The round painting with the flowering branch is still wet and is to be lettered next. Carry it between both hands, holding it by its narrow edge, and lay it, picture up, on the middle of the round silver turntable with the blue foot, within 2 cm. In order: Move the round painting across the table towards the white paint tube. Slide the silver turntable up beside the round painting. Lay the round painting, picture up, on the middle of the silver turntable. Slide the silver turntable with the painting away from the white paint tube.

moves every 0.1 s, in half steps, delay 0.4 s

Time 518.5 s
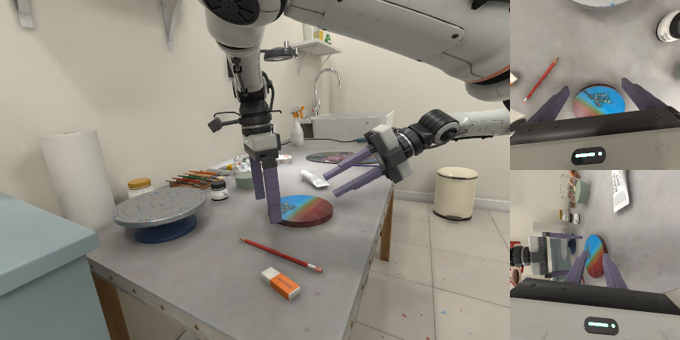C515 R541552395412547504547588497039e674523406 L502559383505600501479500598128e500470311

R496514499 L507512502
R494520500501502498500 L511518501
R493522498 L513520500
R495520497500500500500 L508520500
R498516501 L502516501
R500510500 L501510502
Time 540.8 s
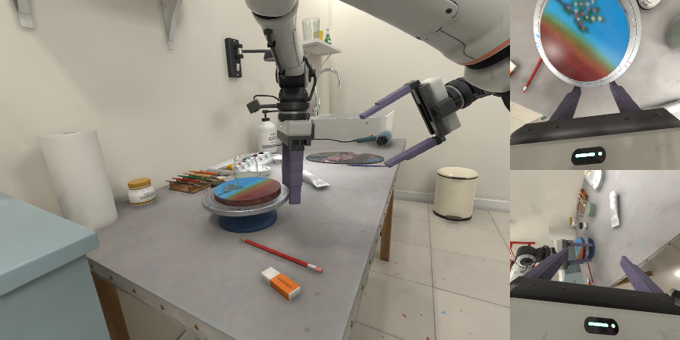C515 R571529402412546504546589498128e704507410 L514554387493600499492500600071e506460319

L427500494
L427500494
L427500494
L427500494
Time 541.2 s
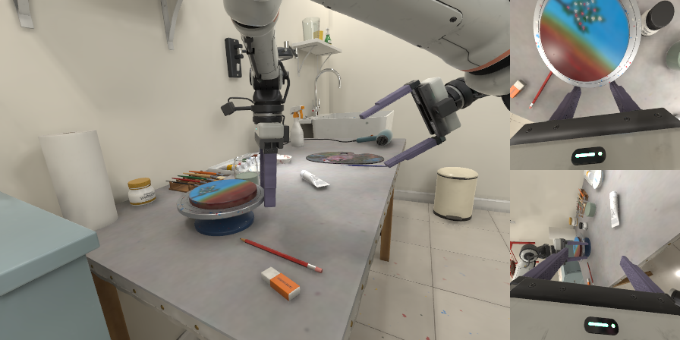C515 R571529402412546504546589498128e704507410 L500554385493600499492500600071e503464315

L427500494
L427500494
L430500495
L436500496501500504500
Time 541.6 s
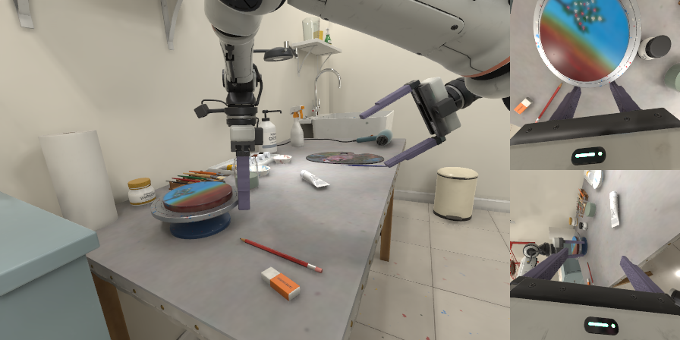C515 R571529402412546504546589498128e704507410 L487554384493600499492500600071e501467313

L449500496
L464500498
L479498498
hold
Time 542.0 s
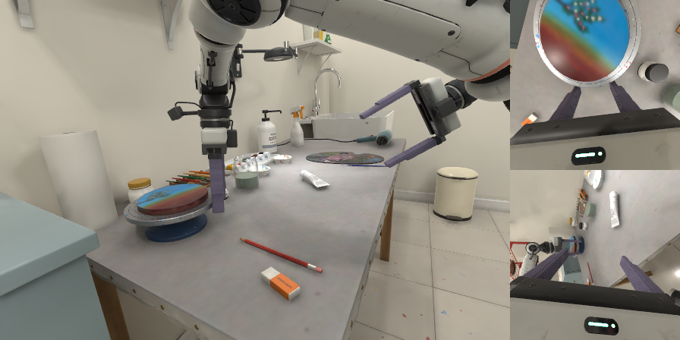C515 R571529402412547504546589498128e704507410 L473554383493600499492500600071e500470314

hold
L496498501
L501496502499498504503
L513490502
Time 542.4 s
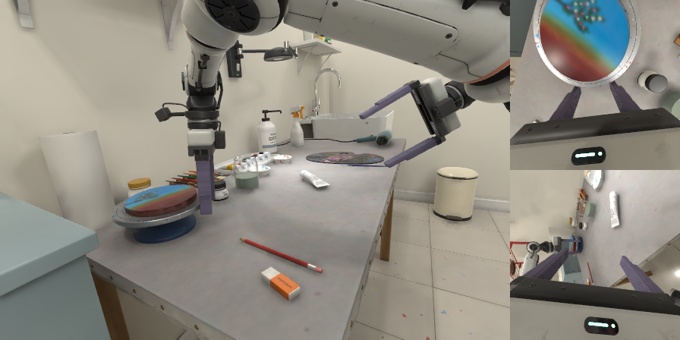C515 R571529402412547504546589498128e704507410 L468554383493600500493500600071e500471315

L526480503501500502516
L534466503
L534452503500500500520
L534440503
L532434503499500498516
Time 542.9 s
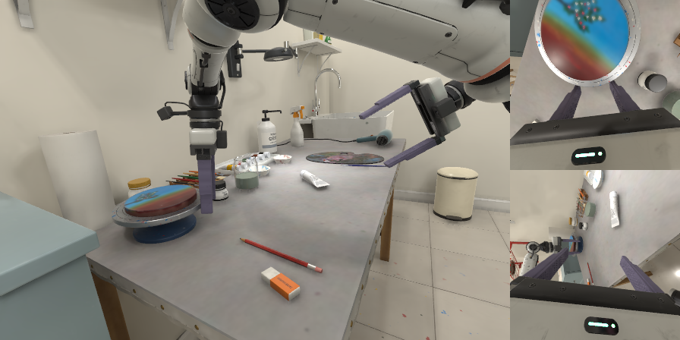C515 R570529402412547504547588498128e704507410 L469554383491600499492500600074e500470315

L530434502
L525440501499500498505
L520456503
L513474500
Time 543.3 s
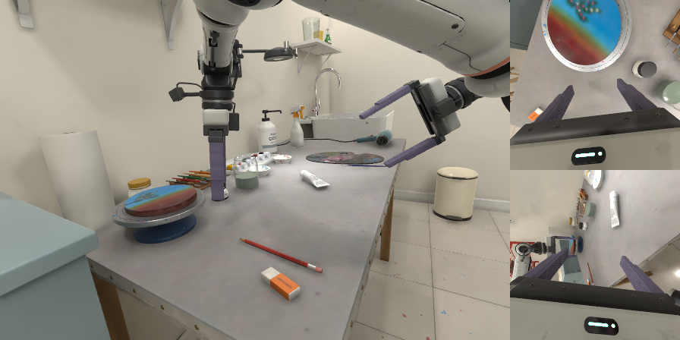C515 R570529402412547504546589498128e704507410 L477543384490600500492499600106e502466312

L506490500e500500500
Le498504501
hold
hold
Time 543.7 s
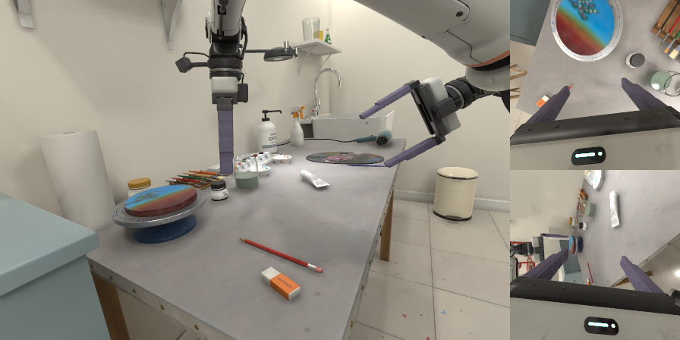C515 R570529402412547504546589498128e704507410 L482531384491600500492500600128e505460311

hold
hold
hold
hold
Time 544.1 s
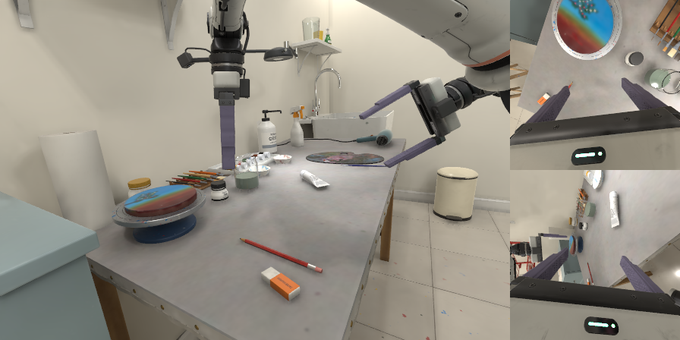C515 R570529402412547504547588498128e704507410 L483529384491600500492500600128e505460311

hold
hold
hold
hold
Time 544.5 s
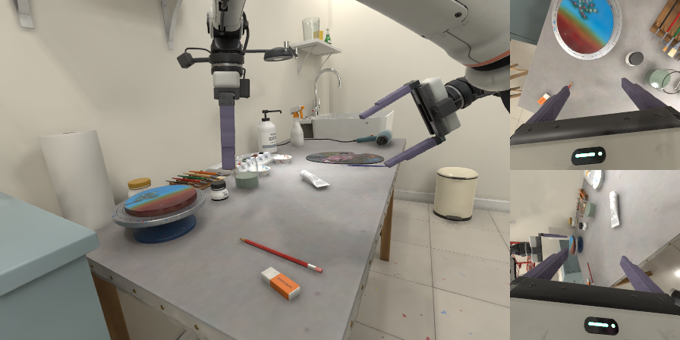C515 R570529402412547504547588498128e704507410 L483529384492600500492500600128e505460311

hold
hold
hold
hold
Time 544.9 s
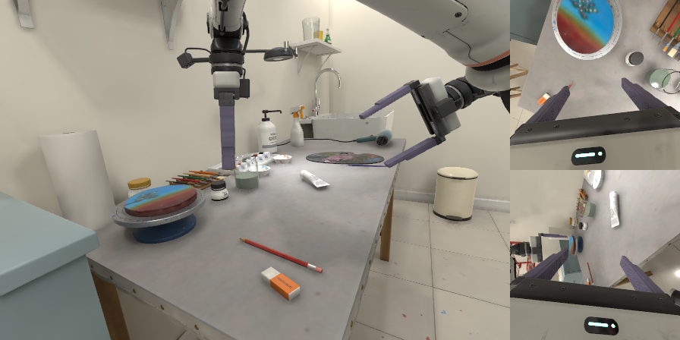C515 R570529402412547504547588498128e704507410 L483529384492600500492500600128e505460311

done
